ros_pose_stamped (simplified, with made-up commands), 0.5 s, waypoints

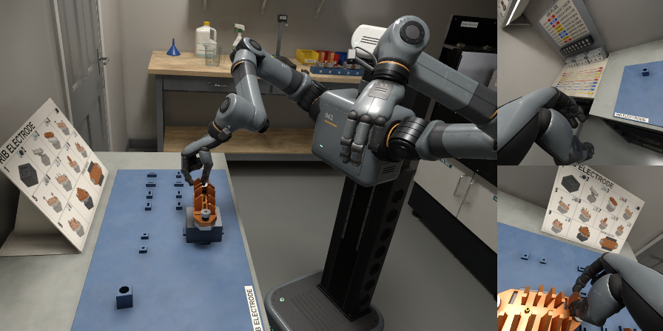R 618 -29 144, 1 16 -99, 71 -69 -11, 4, tips 16 32 123, 25 61 125, 6 45 64, -14 42 56. L 473 355 375, -1 0 -100, -88 -47 1, 35, tips 17 -21 124, 26 -72 125, 6 -72 124, -13 -40 67. Base. Camera 991 779 650, -49 -74 -45, -85 51 9
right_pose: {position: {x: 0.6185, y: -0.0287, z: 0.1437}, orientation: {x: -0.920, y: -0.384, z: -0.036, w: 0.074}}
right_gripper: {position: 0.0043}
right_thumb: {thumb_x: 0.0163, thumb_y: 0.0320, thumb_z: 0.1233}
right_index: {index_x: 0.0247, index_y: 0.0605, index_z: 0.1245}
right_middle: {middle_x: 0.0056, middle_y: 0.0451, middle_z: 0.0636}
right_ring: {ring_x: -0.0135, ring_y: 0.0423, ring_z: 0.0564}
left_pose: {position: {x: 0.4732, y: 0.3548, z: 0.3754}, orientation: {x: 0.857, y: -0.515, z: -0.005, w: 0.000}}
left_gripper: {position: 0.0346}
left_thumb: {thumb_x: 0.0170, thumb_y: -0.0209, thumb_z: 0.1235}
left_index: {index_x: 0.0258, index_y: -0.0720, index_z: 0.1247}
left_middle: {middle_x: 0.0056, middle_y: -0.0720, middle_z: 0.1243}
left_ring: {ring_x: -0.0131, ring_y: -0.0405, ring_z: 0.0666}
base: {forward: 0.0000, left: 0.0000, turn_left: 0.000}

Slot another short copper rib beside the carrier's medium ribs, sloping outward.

right_pose: {position: {x: 0.6210, y: -0.0254, z: 0.1394}, orientation: {x: -0.920, y: -0.384, z: -0.034, w: 0.073}}
right_gripper: {position: 0.0000}
right_thumb: {thumb_x: 0.0177, thumb_y: 0.0402, thumb_z: 0.1211}
right_index: {index_x: 0.0237, index_y: 0.0518, index_z: 0.1217}
right_middle: {middle_x: 0.0056, middle_y: 0.0452, middle_z: 0.0635}
right_ring: {ring_x: -0.0134, ring_y: 0.0423, ring_z: 0.0563}
left_pose: {position: {x: 0.4742, y: 0.3547, z: 0.3756}, orientation: {x: 0.857, y: -0.515, z: -0.005, w: 0.000}}
left_gripper: {position: 0.0344}
left_thumb: {thumb_x: 0.0166, thumb_y: -0.0207, thumb_z: 0.1235}
left_index: {index_x: 0.0262, index_y: -0.0720, index_z: 0.1248}
left_middle: {middle_x: 0.0056, middle_y: -0.0724, middle_z: 0.1243}
left_ring: {ring_x: -0.0133, ring_y: -0.0404, ring_z: 0.0667}
base: {forward: 0.0003, left: 0.0000, turn_left: -0.001}
